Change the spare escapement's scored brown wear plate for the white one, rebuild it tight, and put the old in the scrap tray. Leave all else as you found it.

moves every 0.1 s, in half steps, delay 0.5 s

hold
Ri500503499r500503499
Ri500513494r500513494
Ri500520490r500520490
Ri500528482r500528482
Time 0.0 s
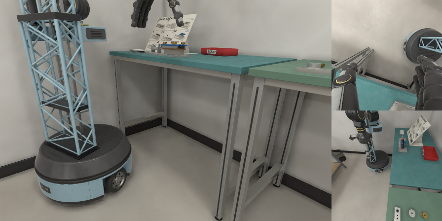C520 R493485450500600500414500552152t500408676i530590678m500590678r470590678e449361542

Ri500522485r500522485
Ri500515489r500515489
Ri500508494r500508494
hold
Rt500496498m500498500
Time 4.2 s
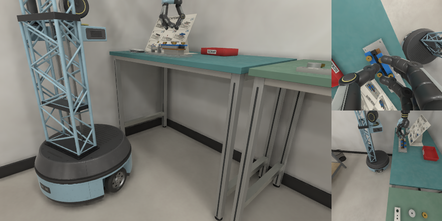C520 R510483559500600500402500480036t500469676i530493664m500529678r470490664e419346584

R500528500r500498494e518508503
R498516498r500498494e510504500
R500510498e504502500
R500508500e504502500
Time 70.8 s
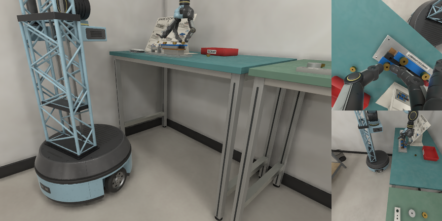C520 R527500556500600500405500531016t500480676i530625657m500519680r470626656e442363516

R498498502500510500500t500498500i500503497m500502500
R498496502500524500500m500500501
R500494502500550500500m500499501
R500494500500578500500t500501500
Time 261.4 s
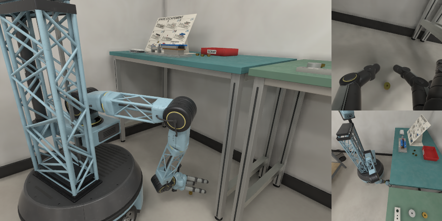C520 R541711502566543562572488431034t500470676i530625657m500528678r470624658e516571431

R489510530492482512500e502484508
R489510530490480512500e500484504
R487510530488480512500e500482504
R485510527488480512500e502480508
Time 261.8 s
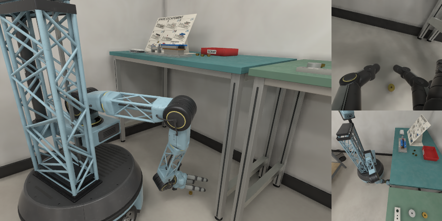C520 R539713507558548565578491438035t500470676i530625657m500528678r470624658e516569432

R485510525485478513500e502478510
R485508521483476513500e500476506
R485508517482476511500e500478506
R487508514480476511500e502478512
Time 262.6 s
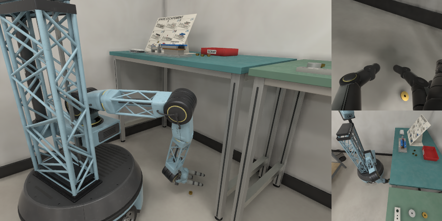C520 R533718518530567568593496463035t500470676i530625657m500528678r470624658e516562434

R501498486474480505500e500476510
R503496482472482505500e498478506
R507492478472482505500e500478508
R511490474474482505500e500478512
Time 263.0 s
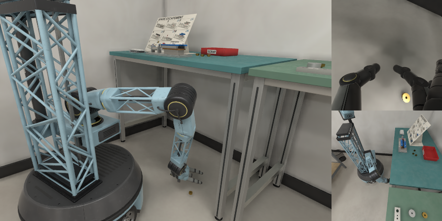C520 R530720520515578560598498479035t500470676i530625657m500528678r470624658e516558436

R517488473472484501500e500478512
R517488473472486501500e500482510
R519484473474488499500e500482510
R519482471476488499500e500482510
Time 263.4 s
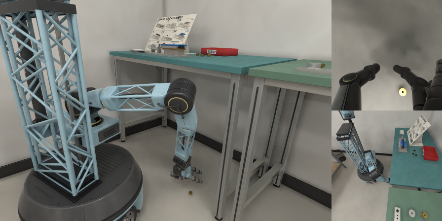C520 R530720516504589546600499493035t500470676i530625657m500528678r470624658e516553437

R521482471476490499500e500482510
R521482475478492499500e500486510
R521482479480492497500e500486510
R519482479482494497500e500486510
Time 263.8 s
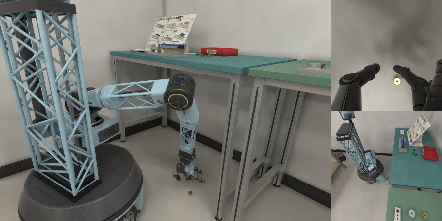C520 R533718511499595531600500503035t500470676i530625657m500528678r470624658e516550439

R517482481484494497500e500488508
R515484485486496497500e500490506
R512488488490496498500e500494506
R508492492492498500500e500496504
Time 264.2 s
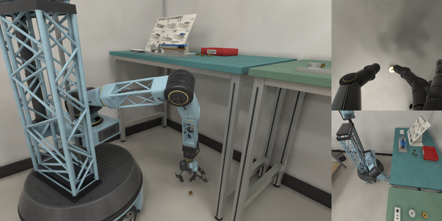C520 R537714504498599513599500511035t500470676i530625657m500528678r470624658e515546440

R504494494
R502498498498500500500
hold
hold
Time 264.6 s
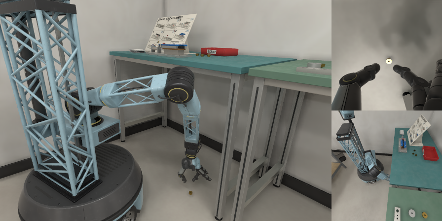C520 R540710500499600504599500515035t500470676i530625657m500528678r470624658e515544441

hold
Rt500496501m500504501
Rt500480505m500520504
Rt500462505m500543504
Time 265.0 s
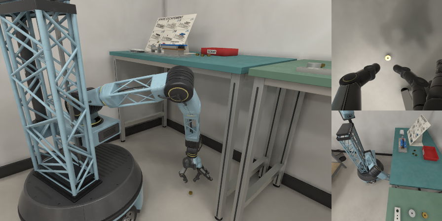C520 R542709498500600500599500516035t500470676i530625657m500528678r470624658e515543441

Rt500448501m500554500
Rt500453496m500545495
hold
Rt500483495
Rt500493497
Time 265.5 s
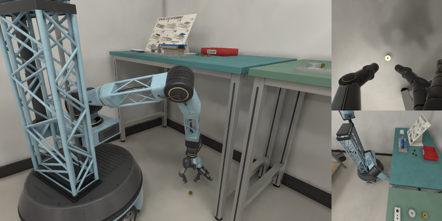C520 R542709499500600500599500516054t500461679i530625657m500538681r470624658e515543441

Rm500500499r500501499
R500504500t500502499m500496500
R502510500t500506499m500493500
R502518500t500509499m500490500
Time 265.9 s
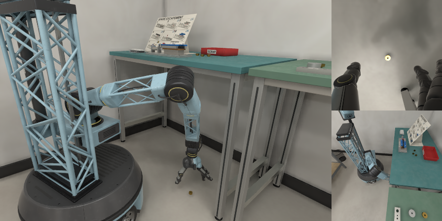C520 R542709499500600500599500516152t500411678i530625657m500589678r470624658e515543441

R502520498t500510500m500490500
R502522498t500510500m500489500
R502520500t500508500m500489500e506518502
R502522500t500507500m500489500e506520502
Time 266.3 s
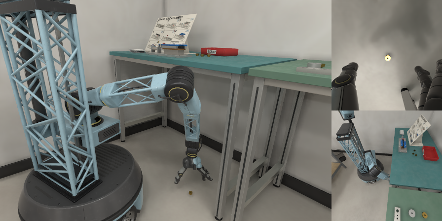C520 R542710499500600500599500516152t500410676i530625657m500587678r470623659e515544441

R502522500t500506500m500489500e506520504
R502522500t500507500m500489500e504518500
R502520500t500507499m500488500
R502520498t500508499m500488500
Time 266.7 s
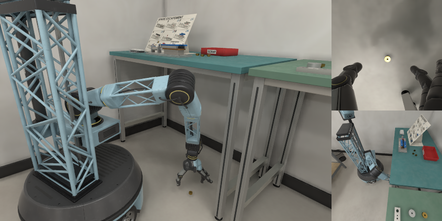C520 R542715498500600500599500516127t500423676i530625657m500573678r470623659e517548442

R502522500t500508499m500488500
R502520500t500509500m500488496
R502520500t500509500m500488491
R502520500t500510500m500489486
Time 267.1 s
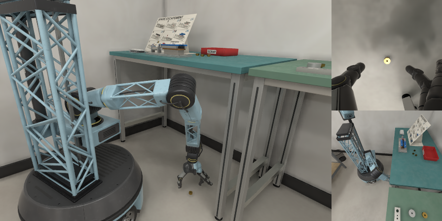C520 R543719498500600500599500516109t500429677i530625657m500561678r470623659e517551443

R502520500t500510500m500490486e504520502
R502514500t500509500m500490490e502516498
R502508498t500510496m500496495
R500504500t500511490m500497498
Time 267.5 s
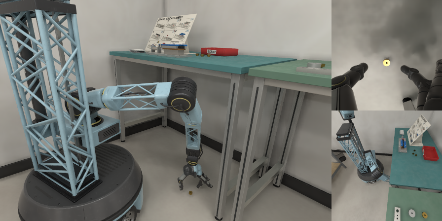C520 R543723498500600500599500516085t500438676i530625657m500546676r470623659e518555444

R500502500t500512486m500496500
Rt500511485
Rt500510490
Rt500508495
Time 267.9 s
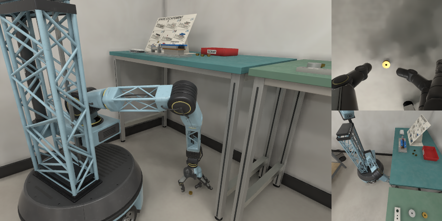C520 R544727498500600500599500516061t500448676i530625657m500533661r470623659e519558444

Rt500499504i500498501m500494498r500501499
Rt500493505i500501500m500499500r500502498
Rt500497500m500501500
Rt500502497
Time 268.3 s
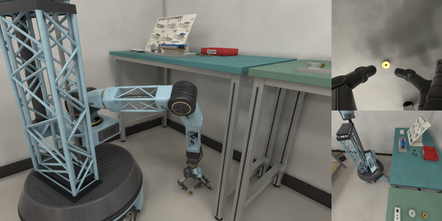C520 R544727498500600500599500516042t500463661i530625657m500529660r470623659e519559444

R500510500
R500522500
R498536500t500503499
R500542500t500503500r500504496e506538506
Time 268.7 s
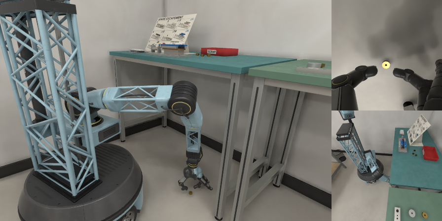C520 R544727498500600500599500516039t500464661i530624657m500526659r470622660e519559444

R500538500t500503500e504536502
R500528500
R502512498r500504496
hold
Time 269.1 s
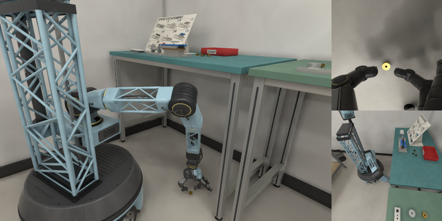C520 R544730498500600500599500516038t500466658i530625656m500528660r470622660e520561445

R500500500
hold
Rt500501500m500499500r500503497
Rt500504500m500496500
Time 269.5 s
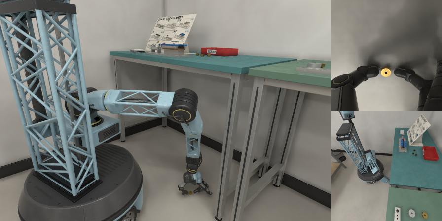C520 R544737498500600500599500516036t500469658i530625656m500528660r470622659e521568446

Rt500508500m500492500
Rt500510500m500495500r500503497
Rt500503500m500495500
Rt500502500m500496500
Rt500498499i500498502m500496499r500503497
Rt500501498i500494505m500493497r500499500
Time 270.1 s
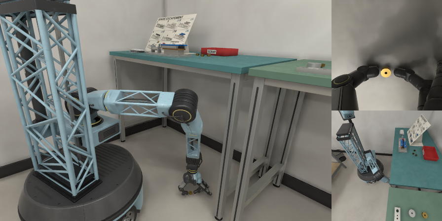C520 R544737498500600500599500516030t500472658i530625656m500525660r470621660e521568446

Rt500503497i500493506m500490495r500496504
Rt500503498i500492506m500494497r500493506
Ri500492506r500492506
Ri500492506r500492506
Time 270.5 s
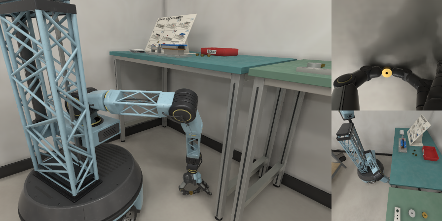C520 R544737498500600500599500516022t500476658i530625657m500521660r470621661e521568446

Rt500503498i500492505m500495497r500492506
R496496500t500504498i500492505m500493497r500492506
R496490500i500492505m500492496
R498482500i500492505r500493505
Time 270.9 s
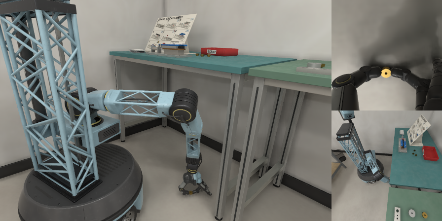C520 R544737498500600500599500516020t500475657i530618662m500519659r470619662e521568446

R500478500t500507498i500492505m500490496
R502472500t500505499i500492505m500494498r500497502
R500470500t500503500i500493504m500496500
R500474500i500493504m500496499e496482494
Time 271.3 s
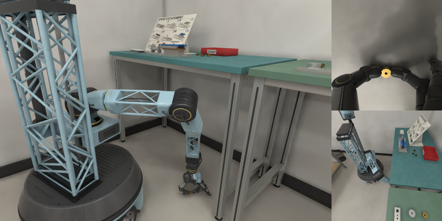C520 R544736498501600500599499516020t500476657i530612666m500519659r470614666e521567446

R500484498r500501499e496490492
Rm500495497e498500494
hold
R500500502r500498501
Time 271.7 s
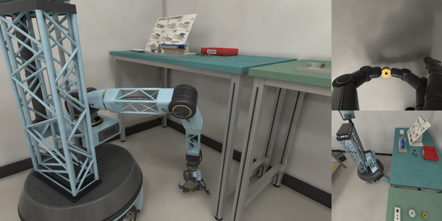C520 R544732498500600500599500516020t500476657i530602672m500519660r470608670e520563446

Ri500501500r500496502
hold
Rr500496502e503492516
Rr500496502e508480540
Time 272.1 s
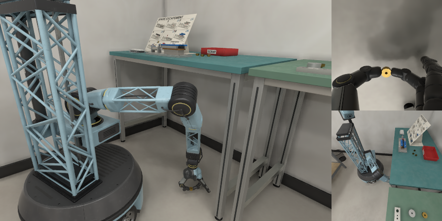C520 R543729498500600500599500516020t500476658i530597675m500519660r470608670e519560444

Re510472554
Ri500500499r500496502e508472552
Re506474550
Rr500497501e506478552
Re506482554
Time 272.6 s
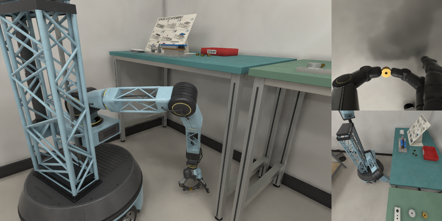C520 R544729498500600500599500516020t500476658i530598675m500519660r470604672e520558448

Re504484550
Re502484544
R498494498e501484538
R494482494498502500500e497474522
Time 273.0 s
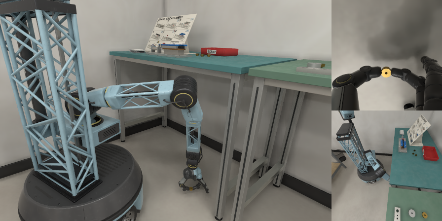C520 R544729498500600500599500516020t500476658i530597675m500519660r470600674e521554456

R486464489498504500500
R477442481500508500500
R473424475500510500500i500500501m500495498
R467412471500512500500i500499501r500499501e469414479
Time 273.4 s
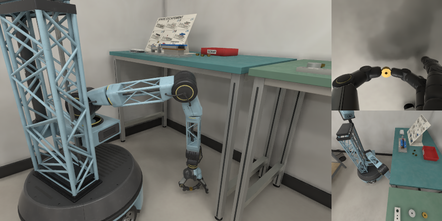C520 R544729498500600500599500516020t500476658i530598674m500519660r470598674e522550468

R463410469500514502500t500504498i500498501m500493497r500498501
R461408464500516502500t500505498i500497501m500492496
R461410464500516502500t500506498m500491496r500498501
R463410461500516502500t500506497m500490495r500498501e448418448
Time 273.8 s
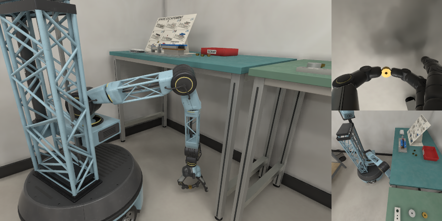C520 R541722496500600500599500512020t500476658i530598674m500519660r470598674e520542470

R466412457500518502500t500507497m500489495e442422436
R468414453500518502500i500499500e437426430
R470414451500518502500t500507497m500488494e433430429
R470414447500520502500e427432427
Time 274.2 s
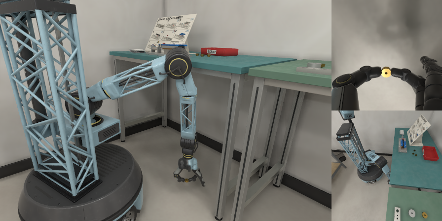C520 R534703490501600500600499503020t500476658i530596676m500519660r470597675e513523466

R470414445500520502500e421434429
R470418445500518502500e417438433
R472418445500518502500e414440445
R474418441500522502500e412440455
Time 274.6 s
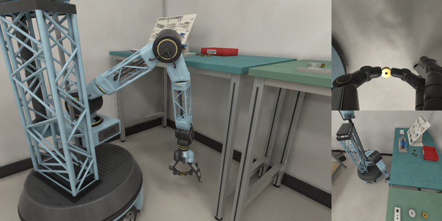C520 R526685481501600500600499490019t500477657i530595676m500519660r470595676e501505457

R474420437500524502500
R474422435500524502500
R477424433500524502500e409448482
R479424433500524500500e416446509
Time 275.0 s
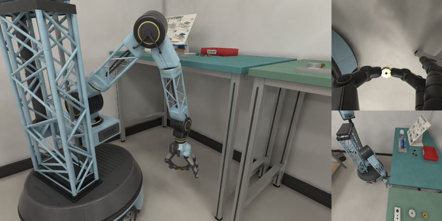C520 R520667470501600500597499477019t500477657i530594676m500518660r470595676e485491445

R480422435502524500500e421444531
R482418437500524502500e426446547
R484416441500524502500e430452557
R486412447500522502500e435454566
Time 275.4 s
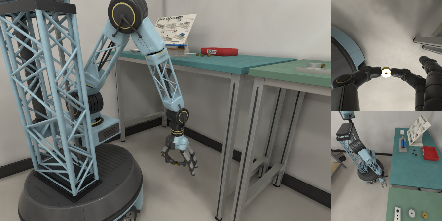C520 R514648456500600499591500459019t500477657i530594676m500518660r470595676e461475436

R488410453500522502500e441460570
R489412462500520502500e447466564
R491422470500516502500e454476552
R497442478498512500500
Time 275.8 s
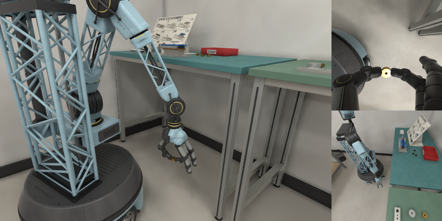C520 R510631442500600500582500443019t500477657i530594676m500518660r470595676e445464445

R499466486498508500500
hold
R500496496500500502500
hold
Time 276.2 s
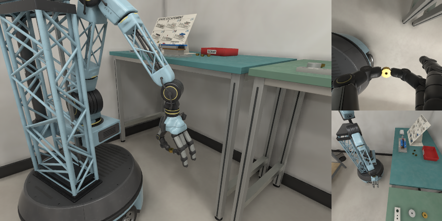C520 R507615434500600500574500433019t500477657i530594676m500518660r470595676e435458456

hold
hold
R500496500
R500488500e500488500
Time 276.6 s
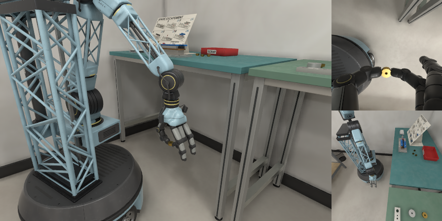C520 R507607431501600500570499428019t500477657i530594676m500518660r470595676e430456461

R500480500e502478498
R500474500e502472498
R500470500e502468500
R500462500e500462500
R500456500e498458500
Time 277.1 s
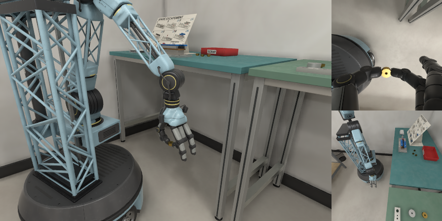C520 R507606431500600500570500428019t500477657i530594676m500518660r470595676e430455460

R498450500e496456504
R500448500e494454506
R500450500e496456502
R500456500e500458500
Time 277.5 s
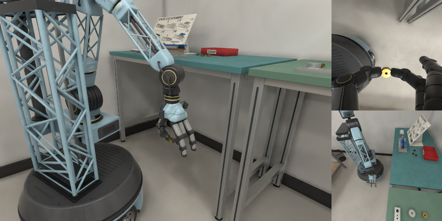C520 R507601431500600500570500428019t500477657i530594676m500518660r470595676e430451460

R500458500e502458500
R500456502e500458500
R500458500e500458498
R500458500e500458500
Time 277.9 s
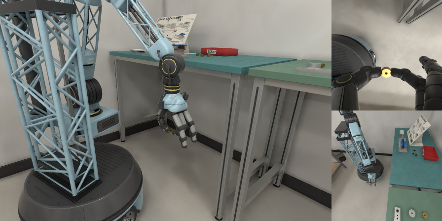C520 R507591431500600500570500428019t500477657i530594676m500518660r470595676e429441461

R500460500e502458500
R500456500e500456500
R500454500e500456500
R500456500e500456500
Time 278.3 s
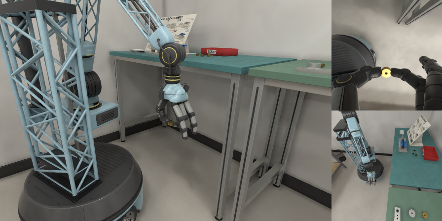C520 R507582431500600500570500428019t500477657i530594676m500518660r470595676e429432461

R500458500e502458500
R500460500e502458498
R500456500e500456500
R500456500e500456500
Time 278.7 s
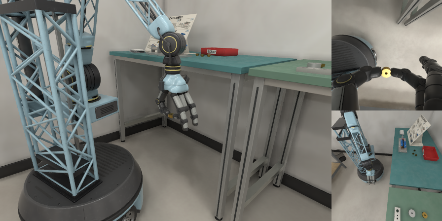C520 R507572431500600500570500428019t500477657i530594676m500518660r470595676e429421461

R500456500e500456500
R500454500e498456500
R500456500e500456500
R500458500e500456500
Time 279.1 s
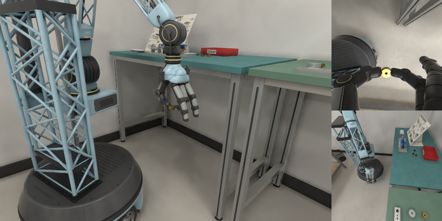C520 R507563431500600500570500428019t500477657i530594676m500518660r470595676e429412461

R500460500e502458498
R500454500e498456500
R500456500e500456500
R500454500e500456502
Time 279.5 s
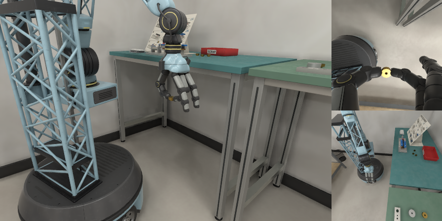C520 R507554431500600500570500428019t500477657i530594676m500518660r470595676e429403461

R500458500e500456500
R500456500e500456500
R498456500e500456500
R500456500e500456500
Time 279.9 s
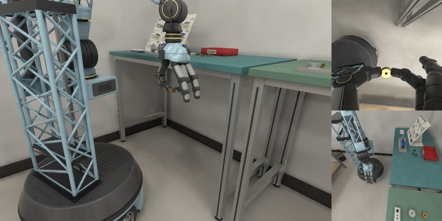C520 R507546431500600500570500428019t500477657i530594676m500518660r470595676e429396461

R500456500e500456500
R500458500e502458498
R500456500e500456500
R500456500e500456500
